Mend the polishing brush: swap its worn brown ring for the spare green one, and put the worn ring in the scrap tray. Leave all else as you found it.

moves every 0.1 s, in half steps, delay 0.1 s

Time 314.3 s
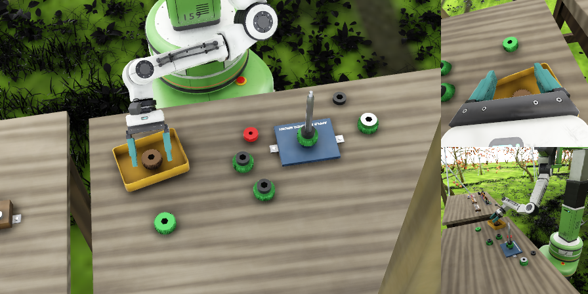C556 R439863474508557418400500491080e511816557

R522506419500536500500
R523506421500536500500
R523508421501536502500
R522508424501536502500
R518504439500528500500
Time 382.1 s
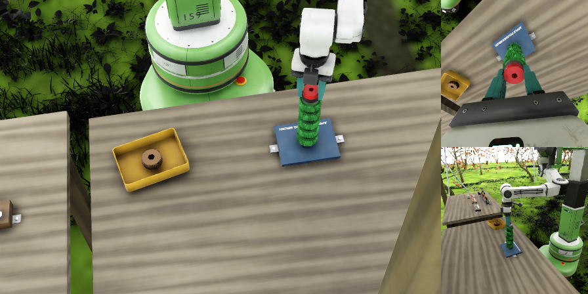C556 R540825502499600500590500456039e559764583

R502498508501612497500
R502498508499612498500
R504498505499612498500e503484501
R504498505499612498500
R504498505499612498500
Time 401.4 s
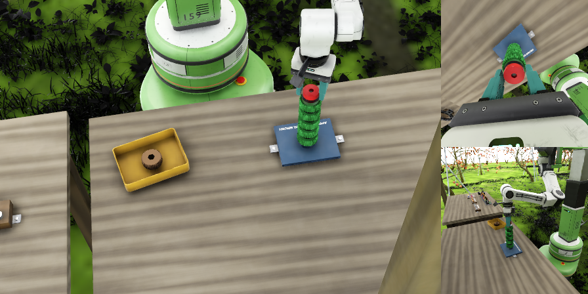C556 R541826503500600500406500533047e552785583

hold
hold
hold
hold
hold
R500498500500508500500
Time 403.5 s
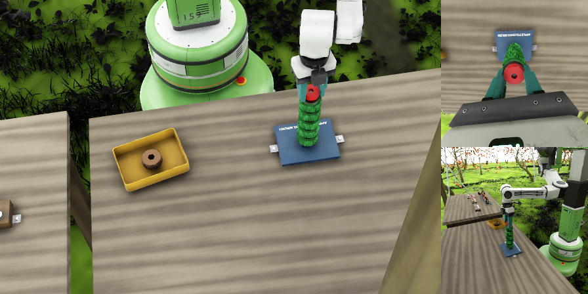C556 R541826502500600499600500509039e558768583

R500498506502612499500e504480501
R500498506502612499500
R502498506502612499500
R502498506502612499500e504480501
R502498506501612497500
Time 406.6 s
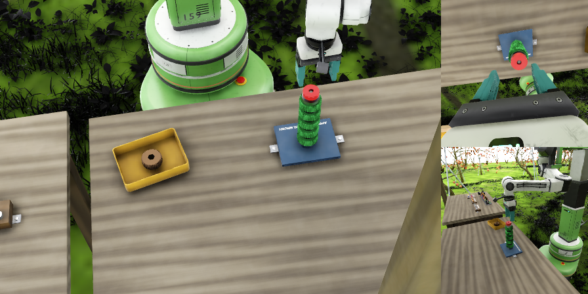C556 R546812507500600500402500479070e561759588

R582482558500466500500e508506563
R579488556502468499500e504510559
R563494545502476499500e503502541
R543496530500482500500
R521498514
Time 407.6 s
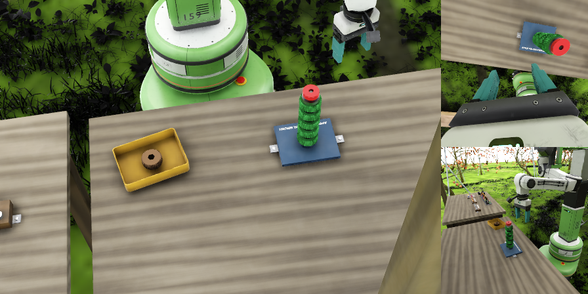C556 R565809520500600500411500454070e562760602

hold
hold
hold
hold
hold
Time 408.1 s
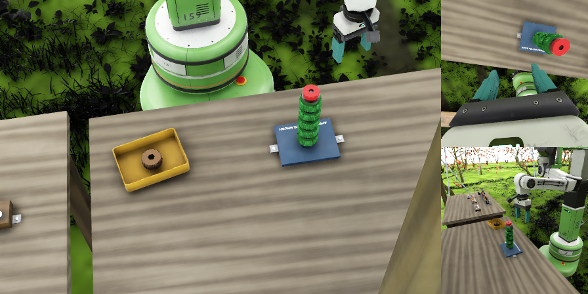C556 R565809520500600500411500455070e562760602

done
